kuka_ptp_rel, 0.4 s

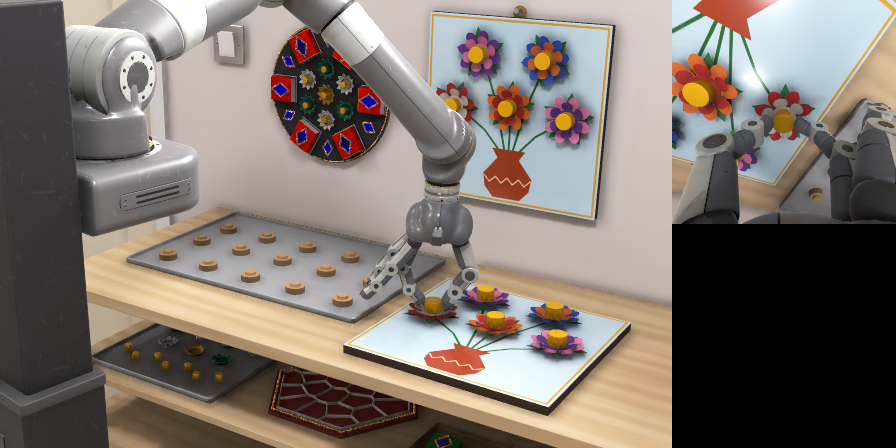R joints -13 68 -42 95 49 54 163, 593 -164 858, -2 3 -100, -54 84 4, 27, tips 0 -27 176, 30 113 167, 0 24 178, -30 110 168. Torso joints 903. Base. Camera -680 -1134 1527, 69 65 -32, 69 -72 1

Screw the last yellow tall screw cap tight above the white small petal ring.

PTP_REL {A1 2.17, A2 -2.07, A3 3.45, A4 -0.33, A5 -4.80, A6 -2.76, A7 -16.08}
GRIP(35.2)
SET_thumb({thumb_x 0.0, thumb_y -6.7, thumb_z 1.2})
SET_index({index_x 0.0, index_y -1.0, index_z 2.0})
SET_middle({middle_x 0.0, middle_y 6.3, middle_z 1.1})
